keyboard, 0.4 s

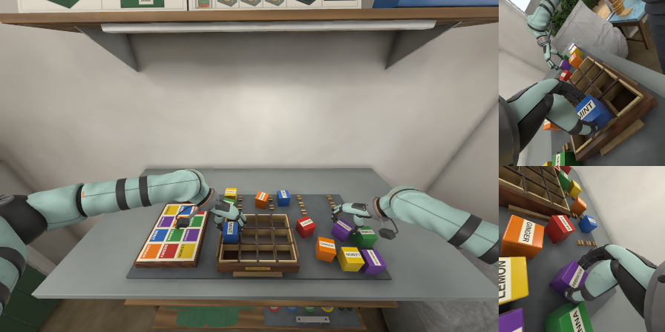R 312 477 348, 0 100 0, -60 0 80, 48, tips 13 10 104, 20 70 105, 6 70 105. L -60 447 317, 3 100 4, -100 3 0, 41, tips 12 -10 104, 20 -64 105, 5 -64 105. Base. Camera 539, 0 56 83, 100 1 0

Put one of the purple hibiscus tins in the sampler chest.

R> f2 x20 index 0 -5 0 middle 0 -5 0 L> f21 z2 thumb 0 13 1 index 0 -7 1 middle 0 -8 2
